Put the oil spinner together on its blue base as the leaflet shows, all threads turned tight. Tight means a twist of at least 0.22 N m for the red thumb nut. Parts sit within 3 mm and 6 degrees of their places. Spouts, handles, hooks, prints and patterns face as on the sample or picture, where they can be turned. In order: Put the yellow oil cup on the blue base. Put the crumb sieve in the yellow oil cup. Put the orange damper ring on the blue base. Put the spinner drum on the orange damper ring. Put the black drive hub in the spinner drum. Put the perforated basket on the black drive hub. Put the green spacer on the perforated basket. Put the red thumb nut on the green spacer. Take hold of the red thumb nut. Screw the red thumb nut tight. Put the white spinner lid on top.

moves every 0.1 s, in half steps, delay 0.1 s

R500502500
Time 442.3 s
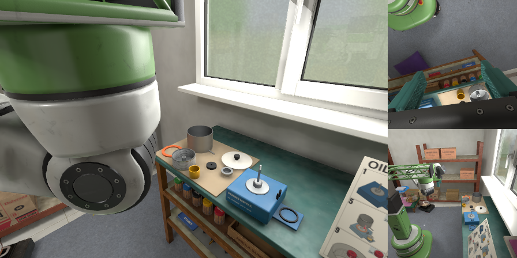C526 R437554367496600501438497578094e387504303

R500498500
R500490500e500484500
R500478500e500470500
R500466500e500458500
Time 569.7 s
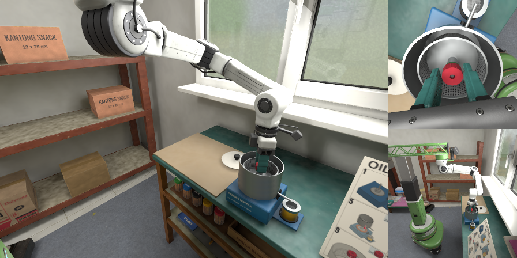C526 R558601383500600500484500401040e512513445

R500502498500492500500e502494500
R500502498500458500500e500498500
R500502500500420500500
R500502500500402500500
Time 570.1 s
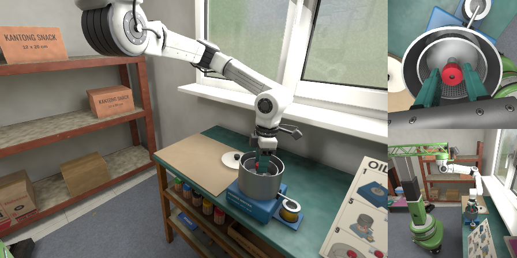C526 R558601383500600500496500400040e513513444

R500502500500398500500
R500502500500396500500
R500502500502396500500e486526501
R500502500502398500500
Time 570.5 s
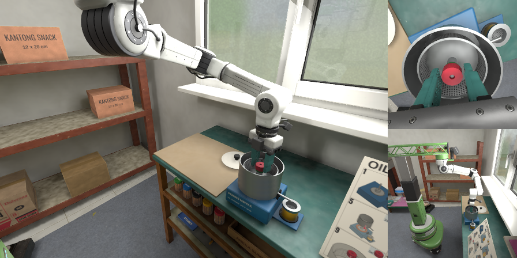C526 R559601383500600500565500424040e509519445

R500502500500398500500
R500502500500398500500e484528499
R500502500500404500493
R500502500502438500500
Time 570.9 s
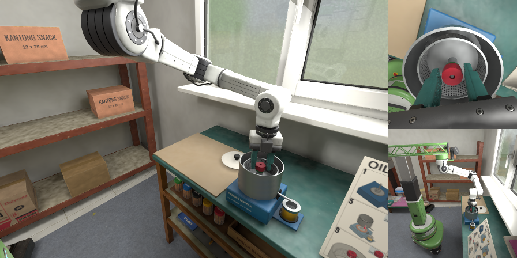C526 R559601383500600500599500489040e506526444

hold
R500502498
hold
R500502500500500500493
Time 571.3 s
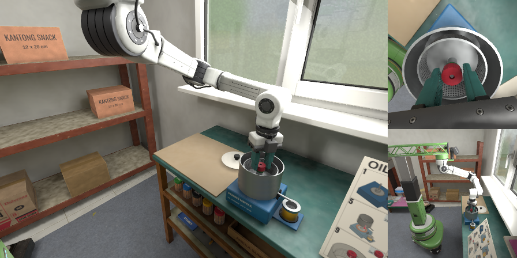C526 R559601383500600500599500516033e505529444

R500502500
R500502500500500500493
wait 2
R500504500500550500500
R500506500498598500500
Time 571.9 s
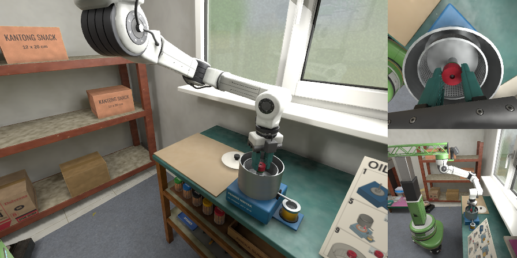C526 R559601383500600500599500516032e505529444

R500508500500618500500e518458507
R500510500500616500500e520456505
R500510500500596500504e518466501
R500508500500572500500e512476501
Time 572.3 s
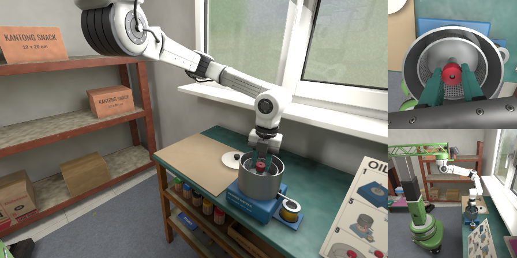C526 R558601383500600500582500443032e508521445

R500508500500562500500
R500508500500560500500
R500506500500560500504
R500506498500554500500
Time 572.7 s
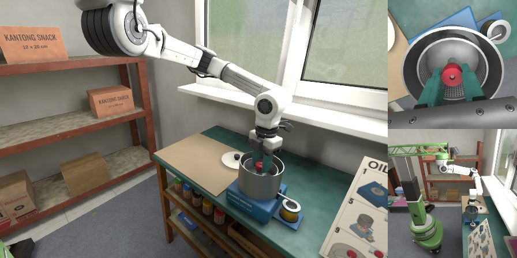C526 R559601383500600500546500411033e510517445

R498504498500534500500
R500504498500514500504
hold
R500504500
